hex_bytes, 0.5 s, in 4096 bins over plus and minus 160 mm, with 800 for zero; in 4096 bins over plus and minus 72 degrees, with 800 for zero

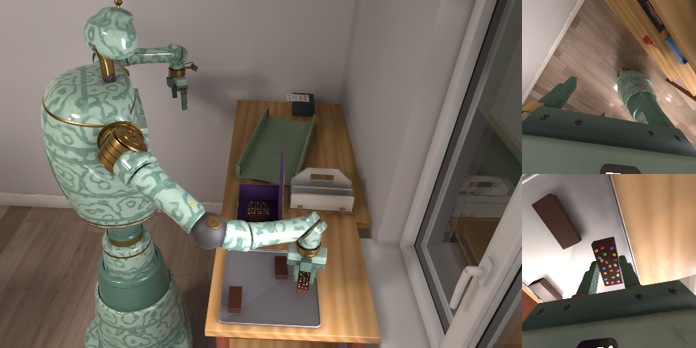R 173 1059 914, 1 100 0, 99 -1 -16, 36. L -315 910 1747, 0 100 0, 48 0 -88, 110. Base. Camera 1129, 2 59 81, 100 -4 0

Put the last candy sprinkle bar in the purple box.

AE139061280B7F9AD8B53800800800800800800000800800800
